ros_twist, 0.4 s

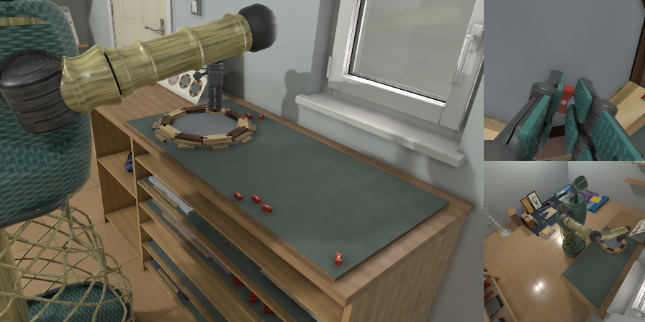R 713 183 87, 0 0 -100, 40 92 0, 14. Base. Camera -25 -1106 625, 50 73 -46, 84 -54 5

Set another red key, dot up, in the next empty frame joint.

twist: {linear: {x: -0.123, y: 0.201, z: -0.002}, angular: {x: -0.01, y: 0.01, z: 0.67}}
gripper: {position: 0.000}
cmd_vel: {linear: {x: 0.000, y: 0.000}, angular: {z: 0.000}}
